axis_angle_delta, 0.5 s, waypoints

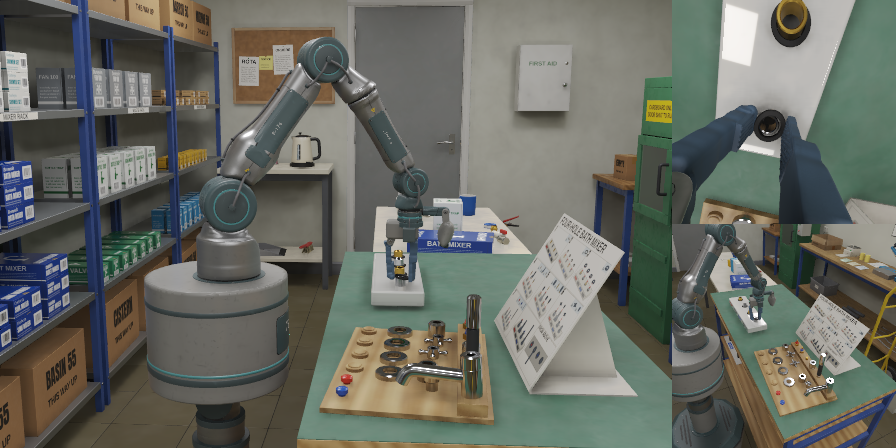R 468 165 69, 0 0 -100, 100 -5 0, 34. Base. Camera 395 -1672 528, -6 98 -17, 100 6 0

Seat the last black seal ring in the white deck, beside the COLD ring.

position: -0.3 0.0 -0.1; rotation: -0.53 -0.84 -0.05 0.1; gripper: 4.7
base: 0.0 0.0 0.0
